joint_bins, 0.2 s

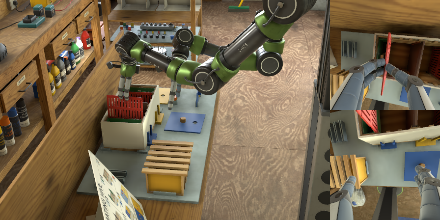R joints -5 -2 113 48 -95 102, 469 -90 209, 14 15 -98, 2 -99 -15, 126, tips 0 -75 146, 12 74 147, -12 74 147. L joints -25 34 70 25 -82 112, 654 -60 233, 18 14 -97, 2 -99 -14, 0, tips 0 8 144, 12 -7 146, -12 -8 146. Torso joints 825. Base. Camera 196 1521 1089, 16 -85 -49, -99 -16 -4

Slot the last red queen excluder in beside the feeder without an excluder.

128 128 128 128 128 128 255 128 128 128 128 128 128 128 128 128 128 129 111 130 141 122 0 128 128 128 128 128 128 128 128 128 128 128 128 128
